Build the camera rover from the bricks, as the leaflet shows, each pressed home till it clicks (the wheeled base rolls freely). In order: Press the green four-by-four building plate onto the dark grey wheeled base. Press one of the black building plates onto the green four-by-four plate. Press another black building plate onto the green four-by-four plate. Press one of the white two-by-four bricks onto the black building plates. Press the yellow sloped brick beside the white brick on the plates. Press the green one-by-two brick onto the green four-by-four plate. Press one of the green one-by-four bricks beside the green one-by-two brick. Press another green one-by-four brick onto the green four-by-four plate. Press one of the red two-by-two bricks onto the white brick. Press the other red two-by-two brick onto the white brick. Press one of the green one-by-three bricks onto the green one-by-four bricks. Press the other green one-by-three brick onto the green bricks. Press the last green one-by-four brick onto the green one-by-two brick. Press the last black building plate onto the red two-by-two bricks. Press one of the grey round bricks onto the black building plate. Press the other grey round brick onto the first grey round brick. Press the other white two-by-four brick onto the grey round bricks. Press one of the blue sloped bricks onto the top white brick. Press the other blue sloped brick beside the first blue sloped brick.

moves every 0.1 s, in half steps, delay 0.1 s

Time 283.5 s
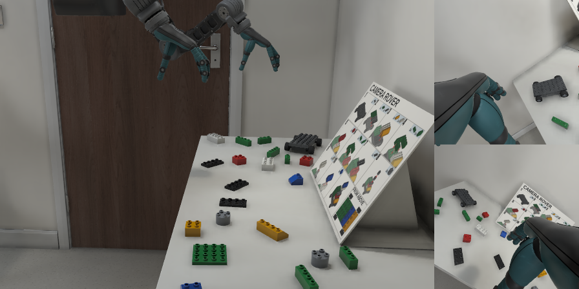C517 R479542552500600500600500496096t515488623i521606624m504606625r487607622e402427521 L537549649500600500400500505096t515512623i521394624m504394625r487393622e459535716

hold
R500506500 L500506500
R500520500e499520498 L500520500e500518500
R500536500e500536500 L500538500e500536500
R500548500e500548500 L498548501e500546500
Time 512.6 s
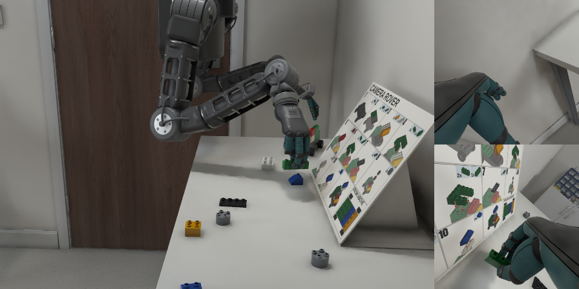C517 R551588519500600499522499402013t515532624i524559626m507559625r490541560e469581572 L583601690500600500402500518096t515512623i521394624m504394625r487393622e479576729

R517494558502462499500
R517494558502462499500
R517494556502460499500
R519494555502460499500
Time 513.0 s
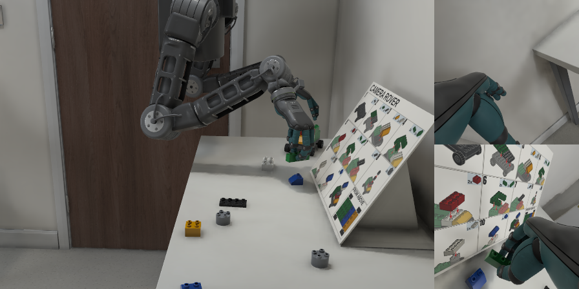C517 R555587532500600500548500412013t515532624i524559626m507559625r490541560e462579569 L583601690500600500402500518096t515512623i521394624m504394625r487393622e479576729

R521494556502462499500
R523494555502462499500
R525494555502460499500
R526494552500460500500e502494476
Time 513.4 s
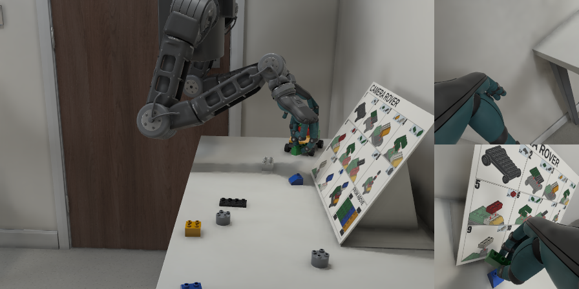C517 R559586543500600500571500429013t515532624i524559626m507559625r490541560e460578567 L583601690500600500402500518096t515512623i521394624m504394625r487393622e479576729

R528492551500460500500e507494474
R527494554502462499500e511496477
R526494557502462499500
R524494557502460499500
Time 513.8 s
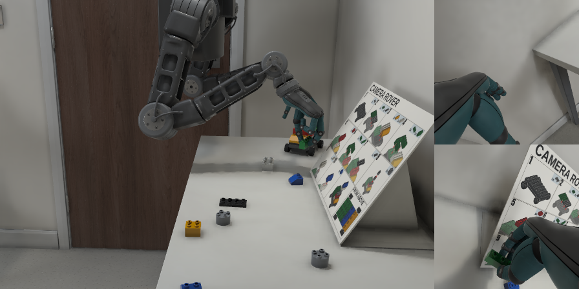C517 R565585555500600500588500452013t515532624i524559626m507559625r490541560e461577562 L583601690500600500402500518096t515512623i521394624m504394625r487393622e479576729

R522492558502460499500
R517494558502462499500
R514494559500462500500
R512494560500460500500
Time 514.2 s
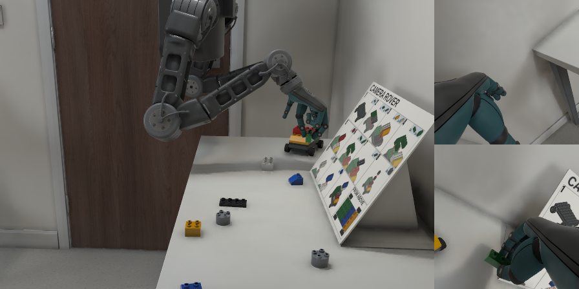C517 R569583567500600500598500479013t515532624i524559626m507559625r490541560e465576558 L583601690500600500402500518096t515512623i521394624m504394625r487393622e479576729

R511494562502460499500
R508494561502462499500
R506496562502462499500
R506496562502460499500
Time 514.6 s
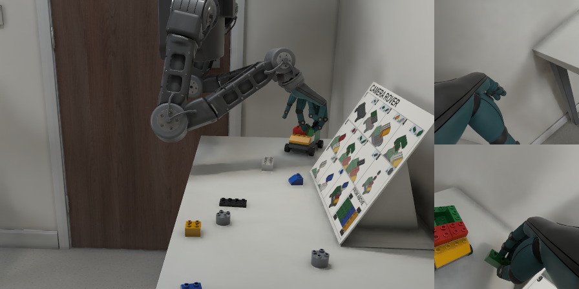C517 R571582580500600500600500507013t515532624i524559626m507559625r490541560e469576555 L583601690500600500402500518096t515512623i521394624m504394625r487393622e479576729

R507498559502460499500
R511498558500462500500
R514498559500462500500
R516498558502460499500
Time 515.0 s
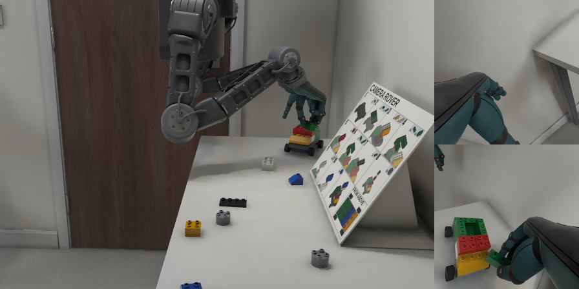C517 R572582593500600499594500535013t515532624i524559626m507559625r490541560e476576553 L583601690500600500402500518096t515512623i521394624m504394625r487393622e479576729

R517498558502460499500
R517500558502460499500
R518500559501462502500
R518502559501462502500
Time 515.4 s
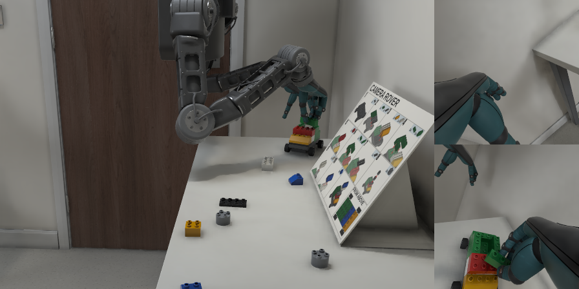C517 R576582605500600500580500561013t515532624i524559626m507559625r490541560e486576552 L583601690500600500402500518096t515512623i521394624m504394625r487393622e479576729

R517502558502460499500
R516504558502460499500
R515506556502462499500e548500525
R513506546500470500500
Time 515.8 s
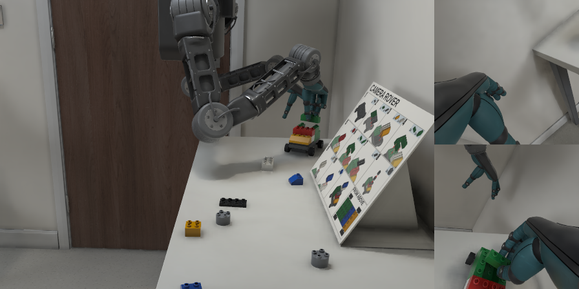C517 R579582617500600500559500580013t515532624i524559626m507559625r490541560e498575555 L583601690500600500402500518096t515512623i521394624m504394625r487393622e479576729

R510506533500478500500
R506504517500488500500
hold
hold
